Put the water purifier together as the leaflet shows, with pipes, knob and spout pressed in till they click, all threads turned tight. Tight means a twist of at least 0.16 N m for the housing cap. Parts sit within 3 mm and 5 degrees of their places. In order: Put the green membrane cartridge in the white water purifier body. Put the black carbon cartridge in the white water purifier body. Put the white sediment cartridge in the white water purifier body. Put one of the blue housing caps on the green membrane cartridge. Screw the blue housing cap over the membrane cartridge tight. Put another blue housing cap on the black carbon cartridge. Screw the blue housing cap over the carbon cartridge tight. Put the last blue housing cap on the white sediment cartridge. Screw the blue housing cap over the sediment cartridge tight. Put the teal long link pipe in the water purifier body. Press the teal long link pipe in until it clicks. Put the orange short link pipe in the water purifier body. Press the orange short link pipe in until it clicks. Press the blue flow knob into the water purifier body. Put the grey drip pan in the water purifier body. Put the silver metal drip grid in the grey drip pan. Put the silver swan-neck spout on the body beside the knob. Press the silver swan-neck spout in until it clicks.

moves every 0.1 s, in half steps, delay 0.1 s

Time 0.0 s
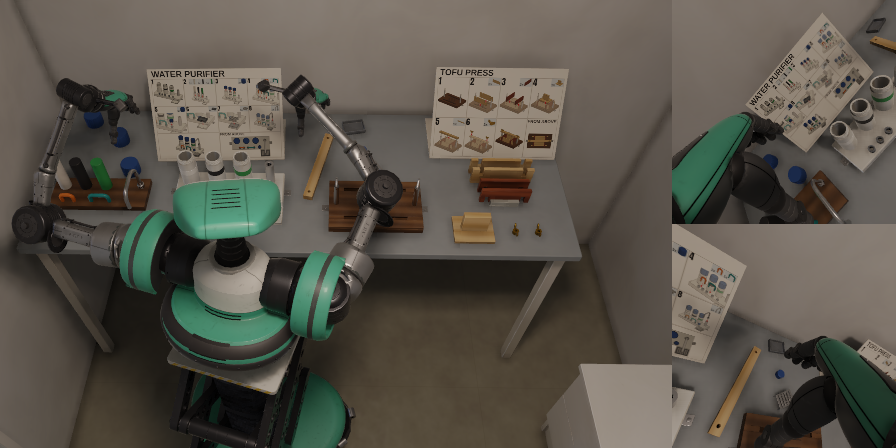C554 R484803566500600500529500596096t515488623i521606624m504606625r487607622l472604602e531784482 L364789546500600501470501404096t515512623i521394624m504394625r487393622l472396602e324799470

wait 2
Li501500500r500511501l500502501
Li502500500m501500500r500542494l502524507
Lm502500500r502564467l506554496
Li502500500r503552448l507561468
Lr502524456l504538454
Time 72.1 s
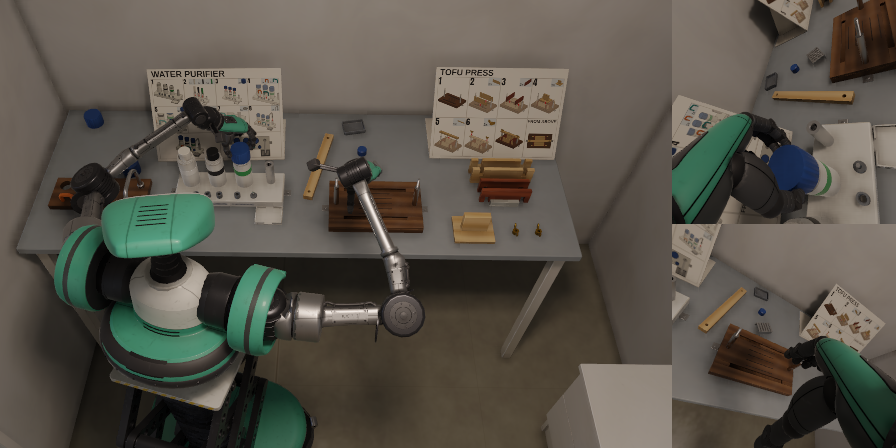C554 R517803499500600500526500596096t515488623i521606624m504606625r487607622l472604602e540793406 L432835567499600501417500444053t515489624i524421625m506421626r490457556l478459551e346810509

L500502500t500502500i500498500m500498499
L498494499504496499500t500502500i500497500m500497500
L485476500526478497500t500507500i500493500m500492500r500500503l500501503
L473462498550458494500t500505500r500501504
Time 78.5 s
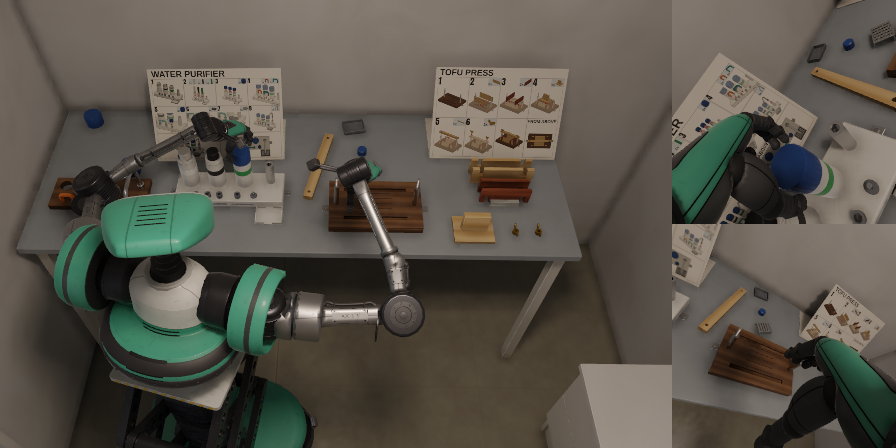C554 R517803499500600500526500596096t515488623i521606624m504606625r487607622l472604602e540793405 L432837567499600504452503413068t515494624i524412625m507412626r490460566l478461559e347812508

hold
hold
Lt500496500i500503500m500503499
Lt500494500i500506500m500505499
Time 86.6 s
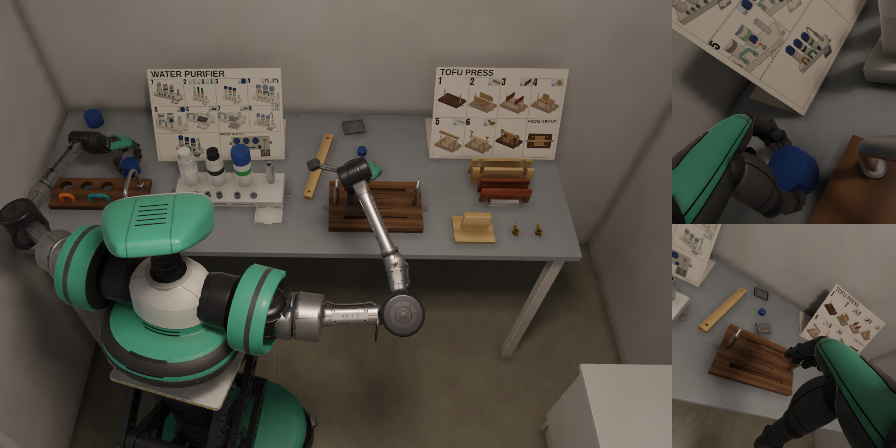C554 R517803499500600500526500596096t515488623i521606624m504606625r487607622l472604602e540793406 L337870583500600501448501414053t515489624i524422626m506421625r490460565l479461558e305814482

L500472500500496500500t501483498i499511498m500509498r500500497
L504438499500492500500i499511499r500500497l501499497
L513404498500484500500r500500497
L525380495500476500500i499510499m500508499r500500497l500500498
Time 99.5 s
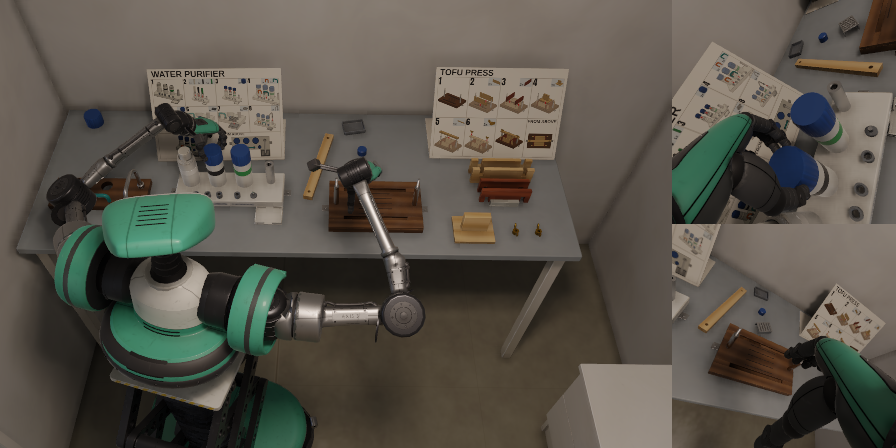C554 R518803499500600500526500596096t515488623i521606624m504606625r487607622l472604602e540793406 L412837567500600500428500430050t523487624i523423625m506422625r491459558l479460553e330814502

hold
Lt487482497i500506499m500509498r499499499l500499499
Lt494482497r500498499
hold
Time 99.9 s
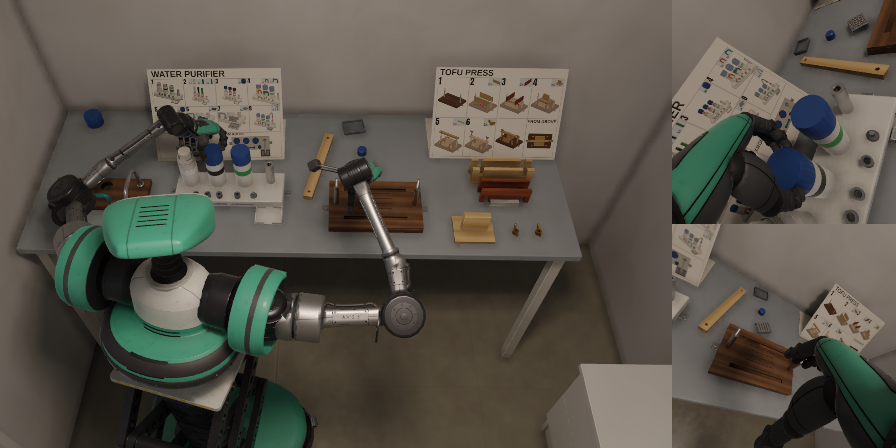C554 R518803499500600500526500596096t515488623i521606624m504606625r487607622l472604602e540793406 L412837566500600500437500422049t516487624i524424625m507421625r490458556l478459551e330814502

Lt496488499i500503500m500507499r500499500
Lt499497500i500501500m500502500r500501500
L491502508t500501500i500499500m500499500
L492502506t499501500i499498500m500498500r500501500
Lt498501500i499498500m500498500
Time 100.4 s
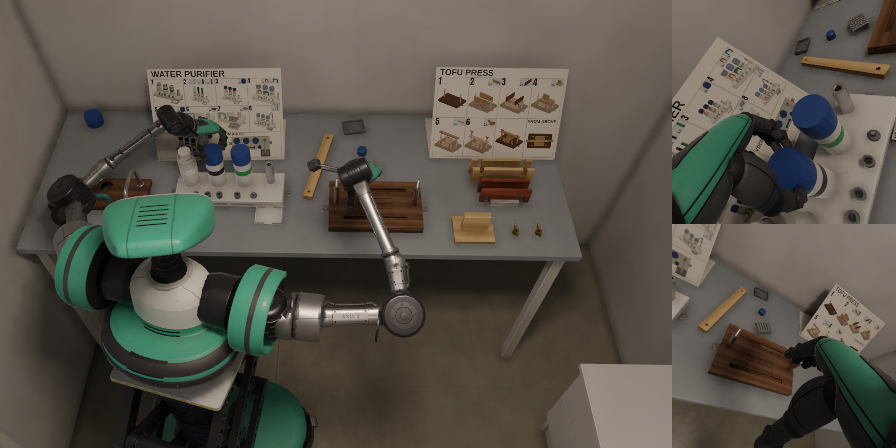C554 R518803499500600500526500596096t515488623i521606624m504606625r487607622l472604602e540793406 L412837567500600500437500422053t518489625i525423625m507420625r490458556l478458551e330814502

Lt498501500i499498500m500497500
L496490501t498505500i500492500m500494500r500501502l500501502
L498466499t498507500i499489500m499494500r500501504l500501503
L500436500t499505500l501503504
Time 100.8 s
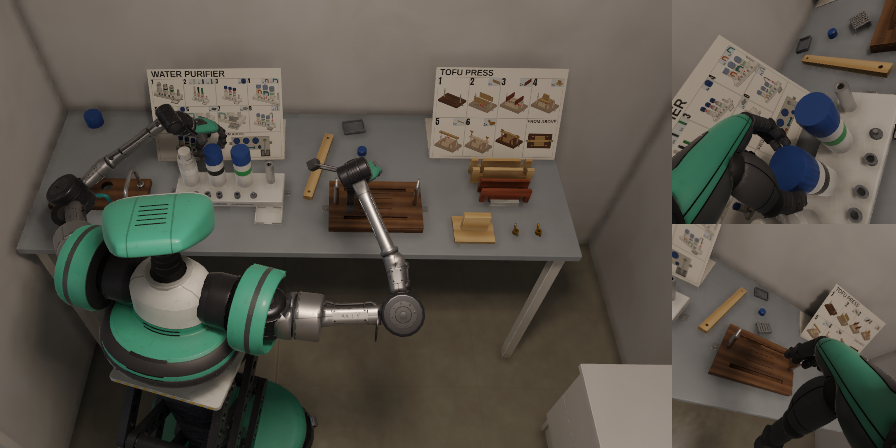C554 R517803499500600500526500596096t515488623i521606624m504606625r487607622l472604602e540793406 L411836567500600500437500422062t516492625i524417625m507415625r490459557l478459552e330814502

L500402500t500501500i500497500r500501506l501501505
L501392498m500499500
L501426498r500500504l500501503
Lr500500502l500500502
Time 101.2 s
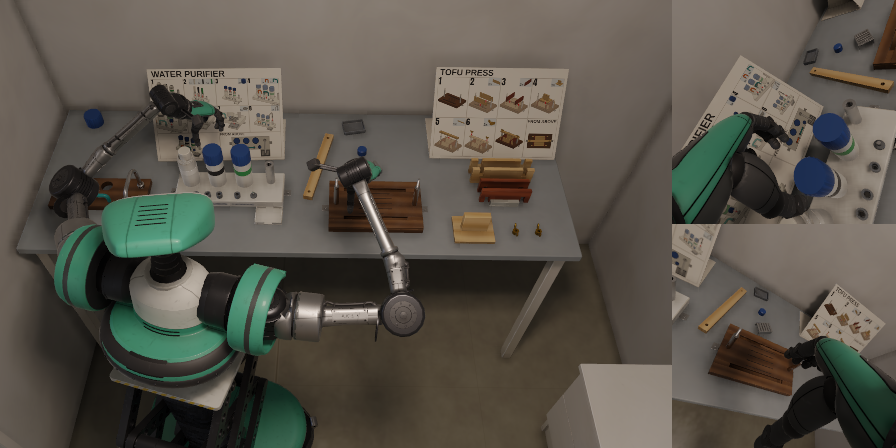C554 R517803499500600500526500596096t515488623i521606624m504606625r487607622l472604602e540793406 L411818567500600500438500422069t515495625i524411625m506412625r490460563l479460557e333808505

Lr500500502l500500502
hold
hold
hold
B501501498
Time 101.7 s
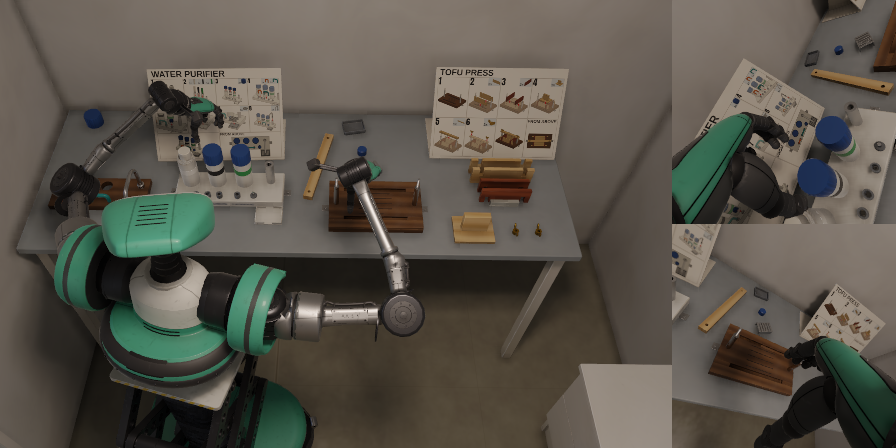C554 R517803499500600500526500596096t515488623i521606624m504606625r487607622l472604602e540793406 L411817567500600500438500422069t515495625i524411625m506412625r490460566l479461559e334806506

B506508491
B514519479
B524530465
B531538455
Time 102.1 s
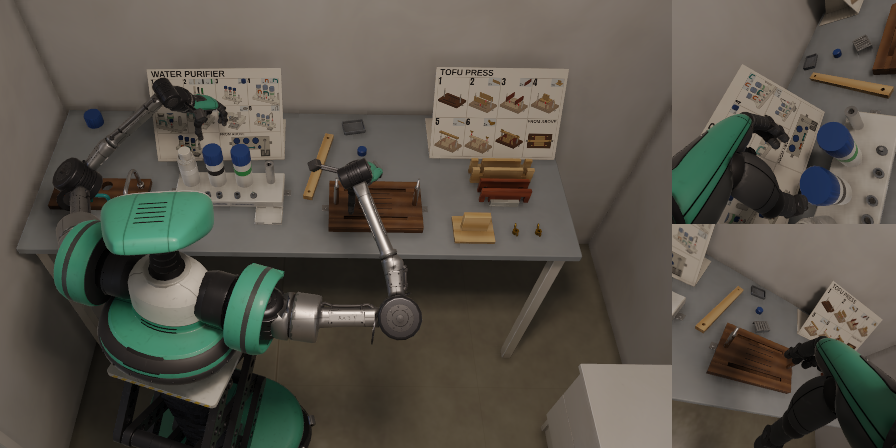C554 R518803499500600501530499595096t515488623i521606624m504606625r487607622l472604602e538793405 L415816571500600501435500424069t515495625i524411625m507412625r490460566l479461559e334806511

B536543448
B537545446
B536543447
B531538454
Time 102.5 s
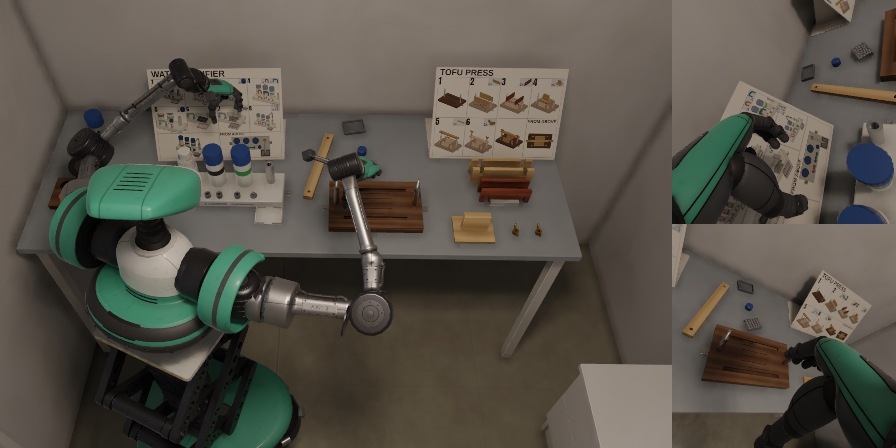C554 R516803503500600500543500590096t515488623i521606624m504606625r487607622l472604602e524793406 L424817589500600500425500434069t515495625i524411625m507412625r490460566l479461559e337806538

B524530464
B514519478
hold
hold
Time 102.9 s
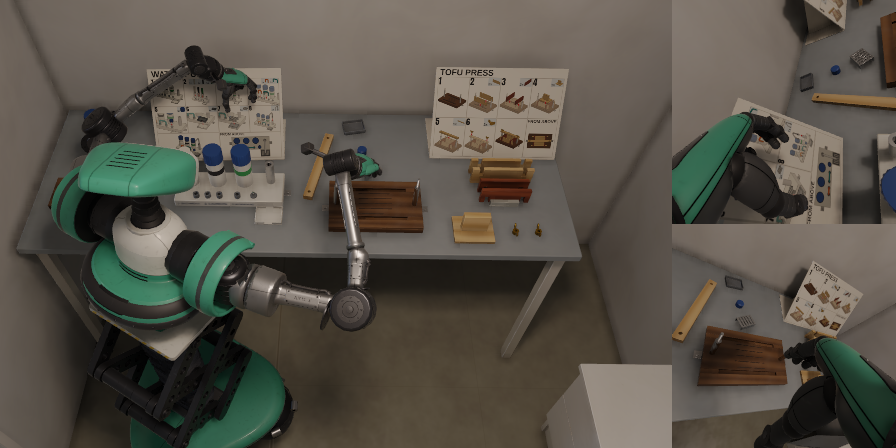C554 R516803505500600500551500586096t515488623i521606624m504606625r487607622l472604602e514793407 L432817598500600499419499441069t515495625i524411625m507412625r490460566l479461559e342806558

hold
hold
hold
hold
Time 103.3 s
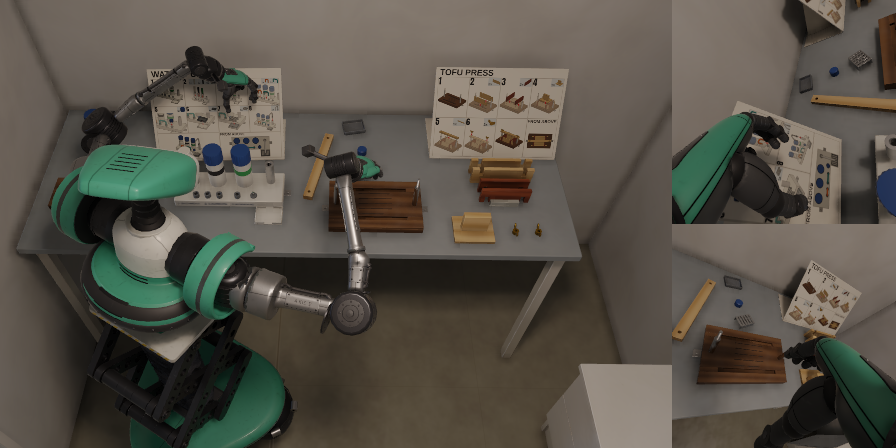C554 R517803503500600500551500586096t515488623i521606624m504606625r487607622l472604602e514793407 L433817597500600500419500441069t515495625i524411625m507412625r490460566l479461559e342806558

hold
L501496496
hold
hold
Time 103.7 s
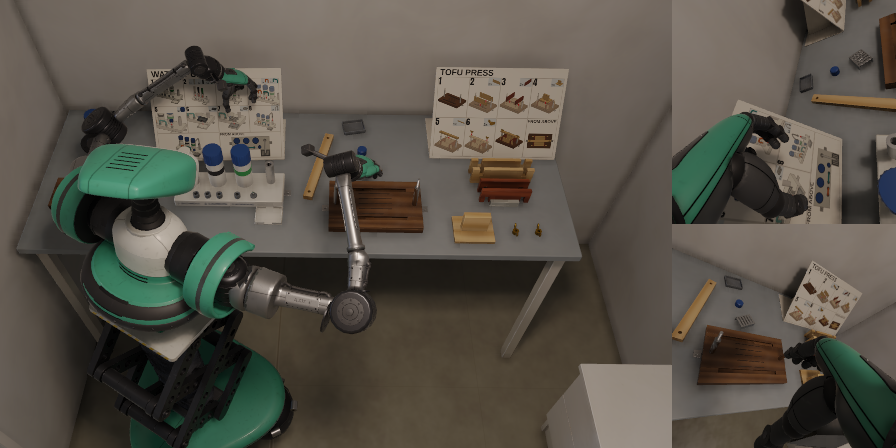C554 R517803503500600500551500586096t515488623i521606624m504606625r487607622l472604602e514793407 L432816597500600500419500441069t515495625i524411625m507412625r490460566l479461559e342806558

L453488502500486500500
L405478502500472500500
L370484502500464500500
L364502500500462500500
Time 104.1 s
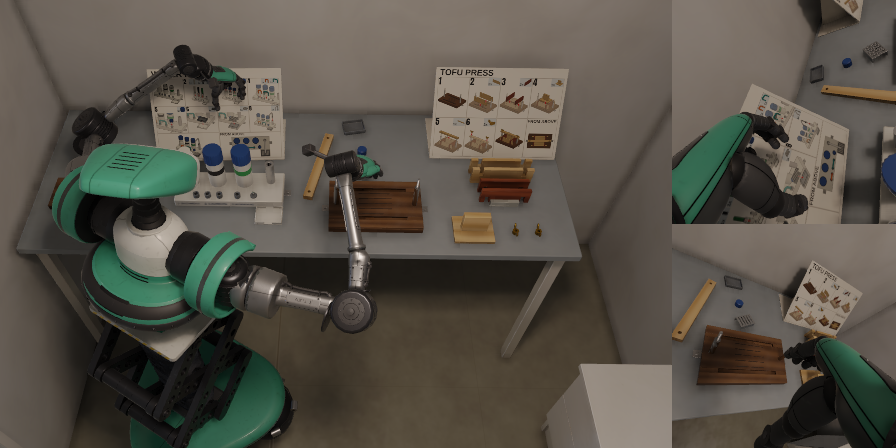C554 R517803504500600500551500586096t515488623i521606624m504606625r487607622l472604602e514793407 L421814598500600500427500432068t515495625i524411625m507412625r490460566l479461559e335806557

L363518502499462502500
L365524505499464502500
L366526507499466502500e387474432
L365524509499468502500
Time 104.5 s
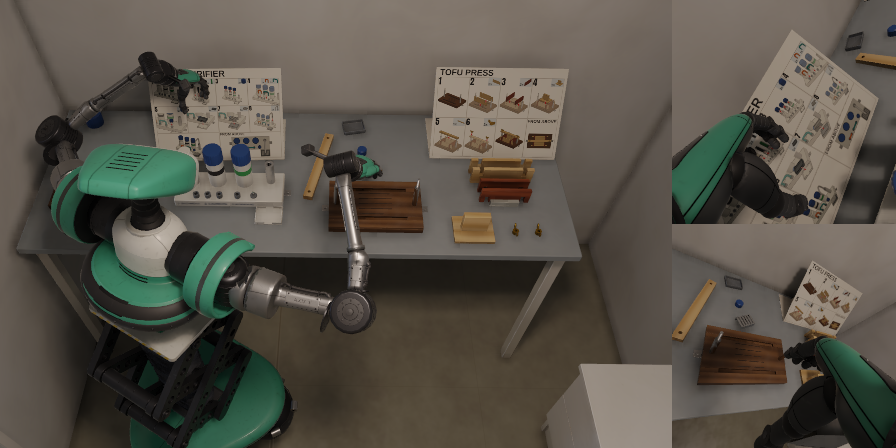C554 R517803503500600500551500586096t515488623i521606624m504606625r487607622l472604602e514793407 L394818598500600500446501416068t515495625i524411625m507412625r490460566l479461559e313806549

L366524513499468502500
L368524520498468501500
L372524530500468500500
L374524535500468500500
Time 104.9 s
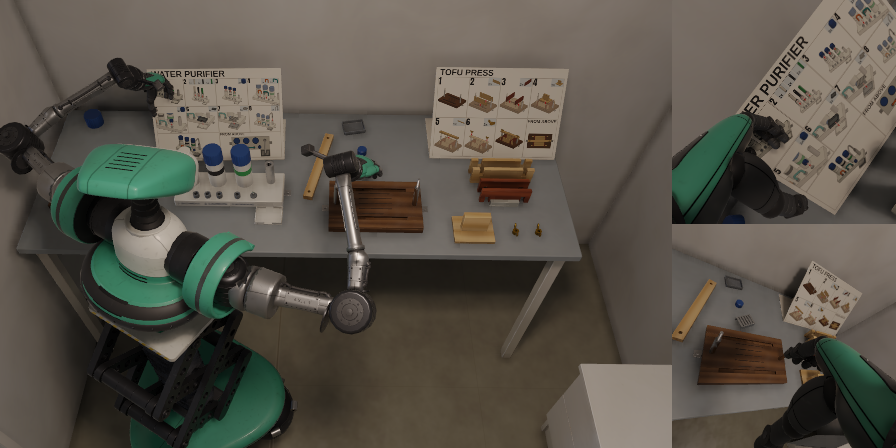C554 R517803503500600500551500586096t515488623i521606624m504606625r487607622l472604602e514793407 L367822602500600500466500406068t515495625i524411625m507412625r490460566l479461559e293797533

L376526542500466500500
L377526548499466502500e480478463
L379526555499468502500e488492478
L383524560500468500500
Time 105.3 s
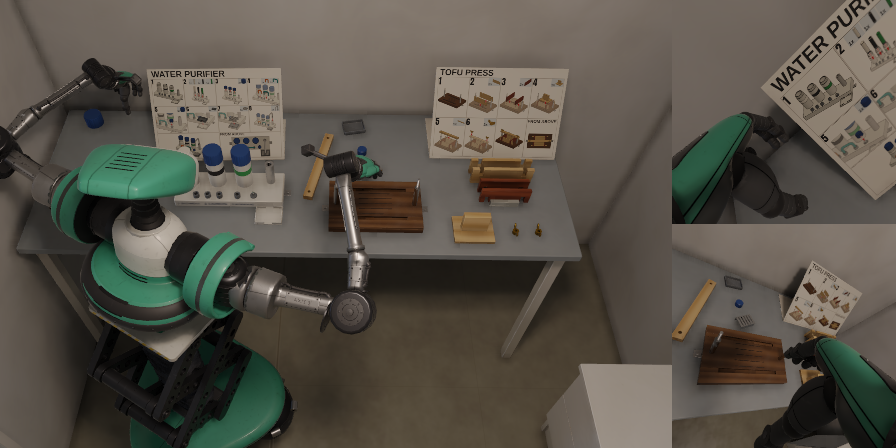C554 R517803503500600500551500586096t515488623i521606624m504606625r487607622l472604602e514793407 L342828611500600500489500401068t515495625i524411625m507412625r490460566l479461559e286789522

L386524565500468500500
L387528568500466500500
L390532571502466501500
L395540570501464502500
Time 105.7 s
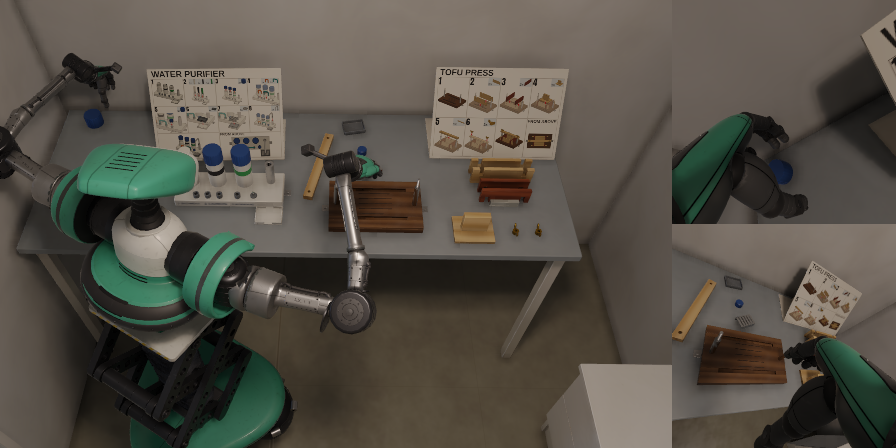C554 R517803503500600500551500586096t515488623i521606624m504606625r487607622l472604602e514793407 L319833624501600499511499401068t515495625i524411625m507412625r490460566l479461559e286790522

L400556566501462502500
L412576557499460502500
L435600543502460501500
L458610529502464501500
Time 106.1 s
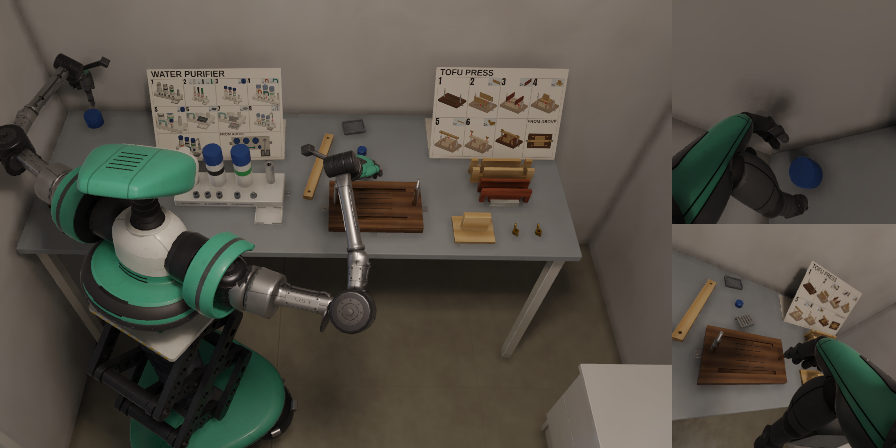C554 R517803503500600500551500586096t515488623i521606624m504606625r487607622l472604602e514793407 L300845636501600499537499407068t515495625i524411625m507412625r490460566l479461559e290796529

L479580514501478502500
hold
hold
hold
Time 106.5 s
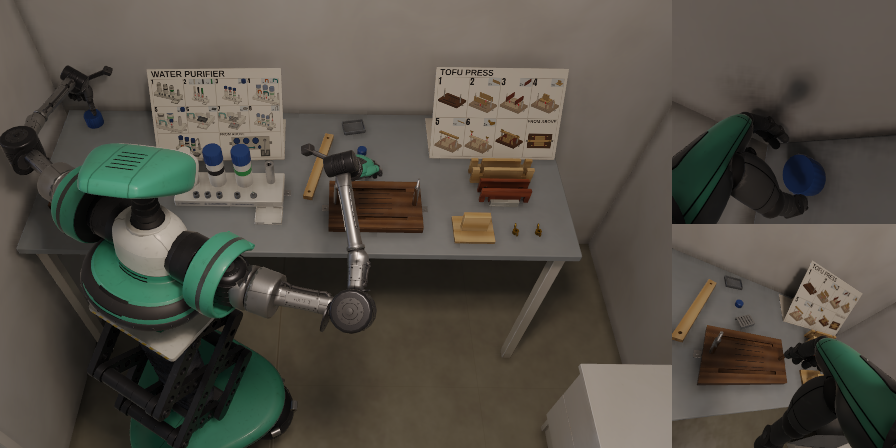C554 R517803504500600500551500586096t515488623i521606624m504606625r487607622l472604602e514793407 L296858639500600500548500412068t515495625i524411625m507412625r490460566l479461559e294801534

hold
L502502501
hold
L502502501
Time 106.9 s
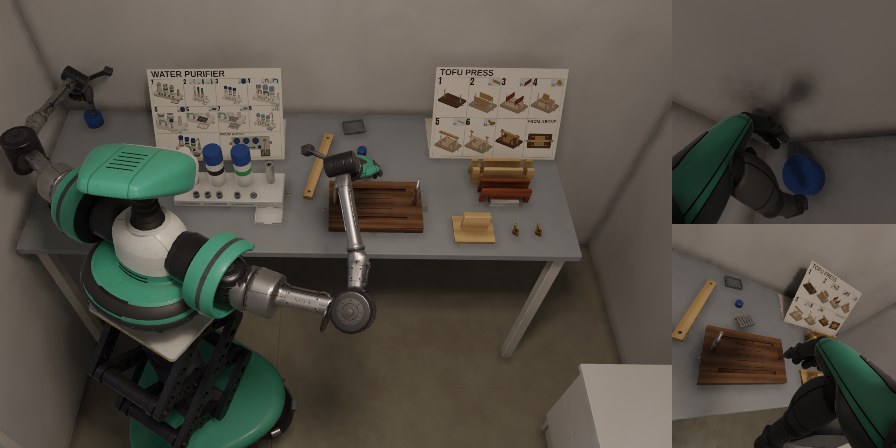C554 R517803503500600500551500586096t515488623i521606624m504606625r487607622l472604602e514793407 L296858639500600500548500412068t515495625i524411625m507412625r490460566l479461559e294801534

L502502501
hold
hold
hold
L490518499
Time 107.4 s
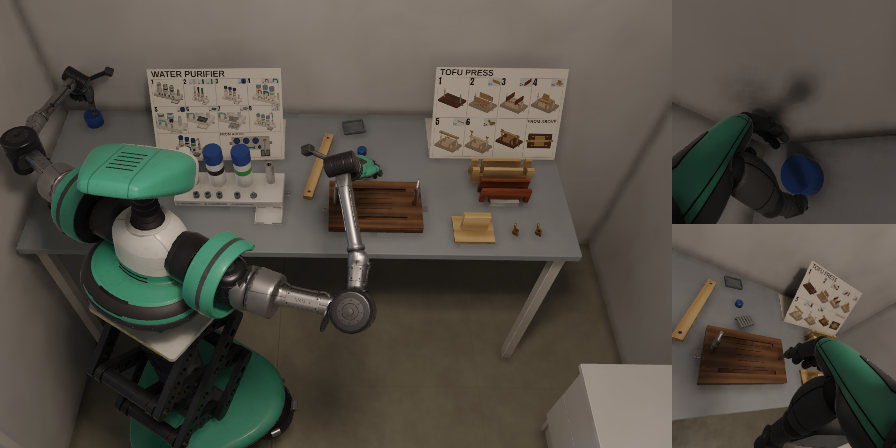C554 R517803503500600500551500586096t515488623i521606624m504606625r487607622l472604602e514793407 L296858639500600500548500412068t515495625i524411625m507412625r490460566l479461559e294801534

L482538497500498500500
L482548497
L492542500
L498534499
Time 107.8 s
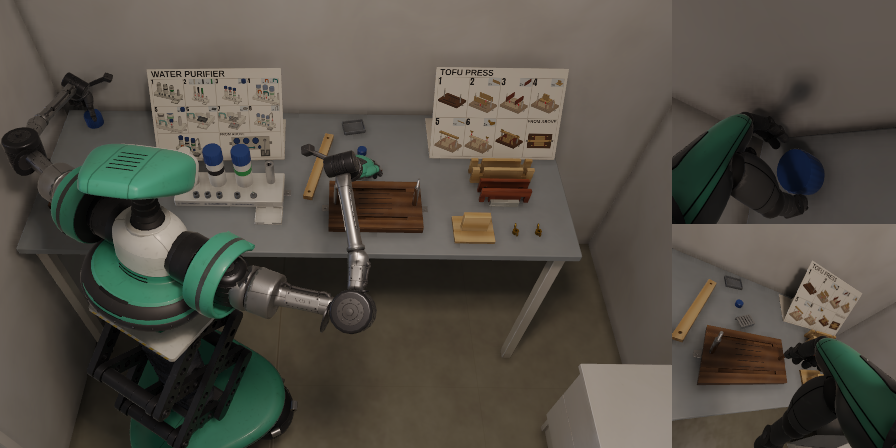C554 R517803503500600500551500586096t515488623i521606624m504606625r487607622l472604602e514793407 L293865639500600500549500413068t515495625i524411625m507412625r490460566l479461559e294803534

L500526500
L501516498
hold
hold
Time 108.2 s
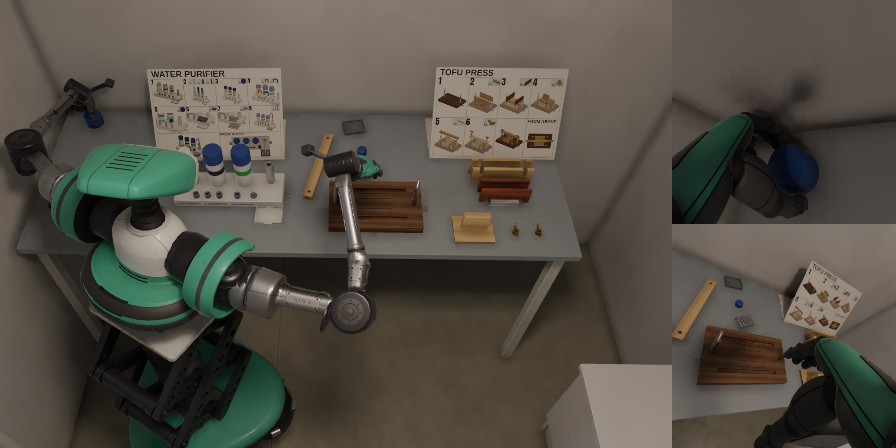C554 R517803503500600500551500586096t515488623i521606624m504606625r487607622l472604602e514793407 L293870639500600500549500413068t515495625i524411625m507412625r490460566l479461559e295804535

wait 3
L500496500
hold
L498496499
hold
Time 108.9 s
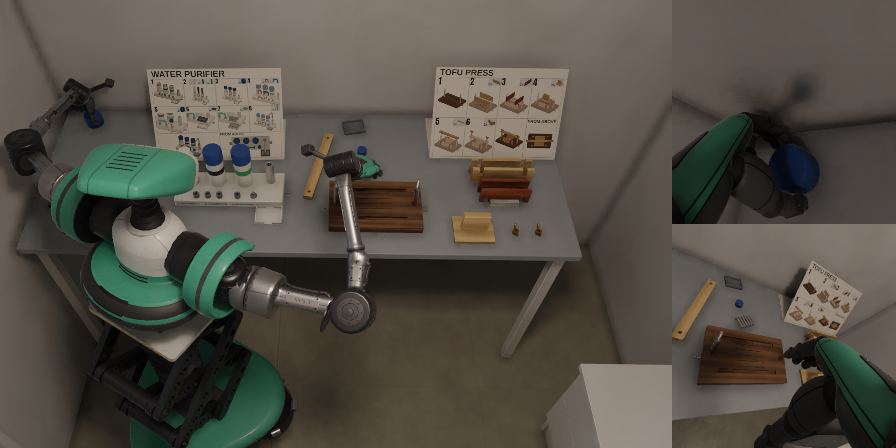C554 R517803503500600500551500586096t515488623i521606624m504606625r487607622l472604602e514793407 L293870639500600500549500413068t515495625i524411625m507412625r490460566l479461559e295804534

hold
L500500500
Lt500499500i500503500m500503500
Lt500496500i500505500m500505500
Li500505500m500505500
Li500505500m500505500
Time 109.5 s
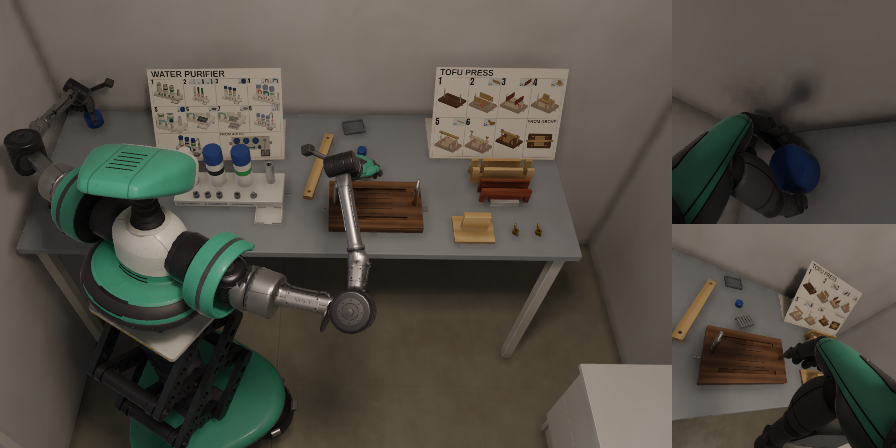C554 R517803503500600500551500586096t515488623i521606624m504606625r487607622l472604602e514793407 L293870639500600500549500413063t515493625i524415625m506415625r490460566l479461559e295804534

Lt500497500i500505500m500505500
Lt500497500i500505500m500505500
Lt500496500i500505500m500505500
Lt499501500i500505500m500505500
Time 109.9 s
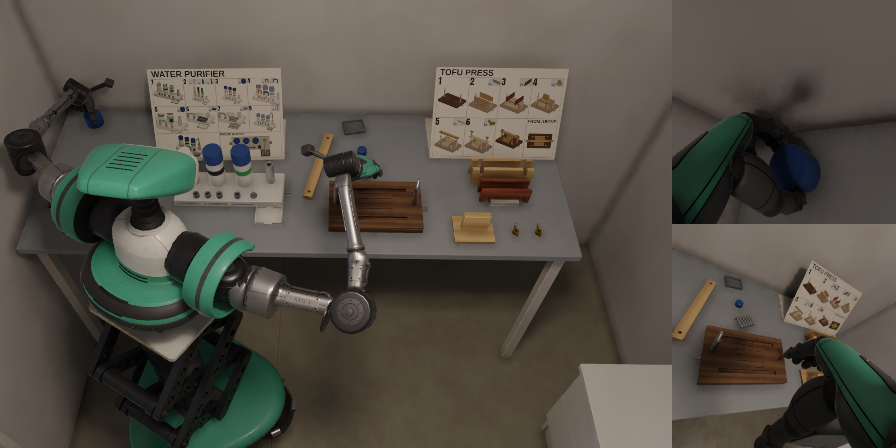C554 R517803503500600500551500586096t515488623i521606624m504606625r487607622l472604602e514793407 L293870639500600500549500413055t515490625i524420625m506421625r490460566l479461559e295804534

Lt500498500i500501500m500501500
Lt500490499i499503500m500503499r500499498l500500499
Lt501483498i499504499m500504498r500500497l501500497
Lt501483498i499506499m500506498
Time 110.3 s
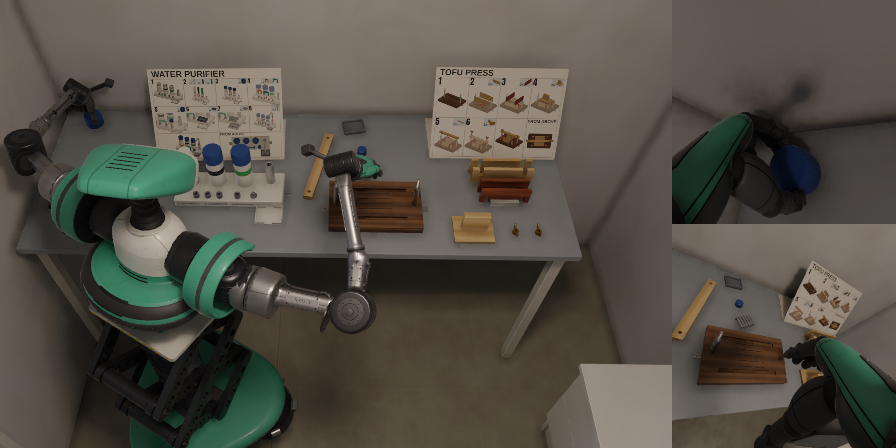C554 R517803503500600500551500586096t515488623i521606624m504606625r487607622l472604602e514793407 L293870639500600500549500413053t515489625i524422626m506422625r490460565l478461559e295804534

L500496500t501483498i499510499m500509498r500500497
L502476499500502500500m500510498r500500497l501500498
L507452496500504500500l500500498
L532420485500508500500r500500497l500500498
